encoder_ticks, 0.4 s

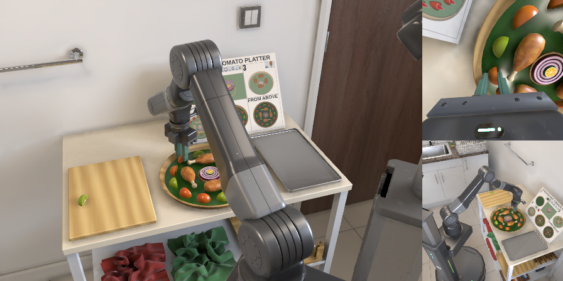R joints 33 60 63 0 57 -112, 549 -393 28, 0 0 -100, -98 19 0, 20. Torso joints 454. Base. Camera -109 560 866, 41 -72 -56, -87 -49 -1
2421,2733,2765,2048,2694,774,20,454,0,0,2048

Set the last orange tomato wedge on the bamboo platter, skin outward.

2420,2742,2764,2048,2686,774,35,454,0,0,2048
